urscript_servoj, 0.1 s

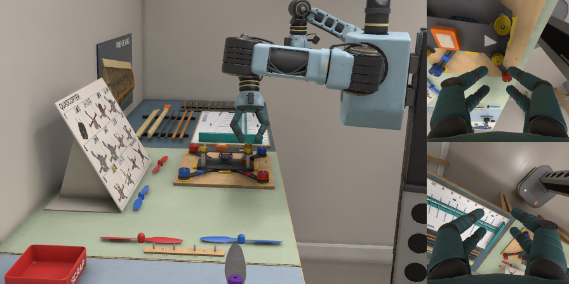R joints 116 98 -90 120 -79 114 70, 326 -424 254, 0 0 -100, -70 71 0, 42, tips 19 -29 131, 19 29 131, -19 29 131, -19 -29 131. L joints 95 10 -100 95 -80 101 -75, 375 30 117, -13 33 -93, -94 -35 0, 30, tips 18 23 131, 19 -23 131, -19 -22 131, -19 23 131. Torso joints 722. Base. Camera 9 1534 509, 29 -92 -26, -95 -31 2
servoj([2.0281, 1.7106, -1.5664, 2.1026, -1.3864, 1.9915, 1.2236]) # right
rq_move(159) # right
set_thumb([0.019, -0.029, 0.131]) # right
set_index([0.019, 0.029, 0.131]) # right
set_middle([-0.019, 0.029, 0.131]) # right
set_ring([-0.019, -0.029, 0.131]) # right
servoj([1.6606, 0.1677, -1.7400, 1.6583, -1.4015, 1.7608, -1.3033]) # left
rq_move(186) # left
set_thumb([0.018, 0.023, 0.131]) # left
set_index([0.019, -0.023, 0.131]) # left
set_middle([-0.019, -0.022, 0.131]) # left
set_ring([-0.019, 0.023, 0.131]) # left
set_torso([0.722])
set_base([0.000, 0.000, 0.0000])

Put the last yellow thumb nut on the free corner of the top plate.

servoj([2.0288, 1.7100, -1.5655, 2.1021, -1.3856, 1.9927, 1.2240]) # right
set_thumb([0.019, -0.030, 0.131]) # right
servoj([1.7411, 0.1715, -1.7396, 1.6656, -1.3234, 1.7701, -1.3117]) # left
set_base([0.000, 0.000, -0.0001])
